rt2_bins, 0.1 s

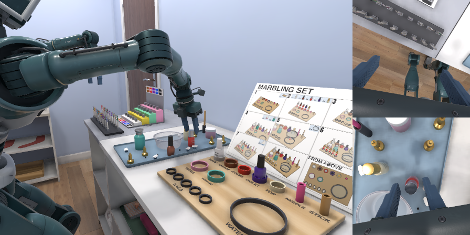R 583 -267 78, 29 3 -96, 10 -99 0, 41. L 393 223 263, 0 0 -100, 0 -100 0, 110. Base. Camera -37 -863 335, 65 72 -23, 74 -67 -1

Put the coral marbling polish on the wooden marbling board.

0 128 128 124 128 128 128 160 128 128 128 128 128 128 0 128 128 128
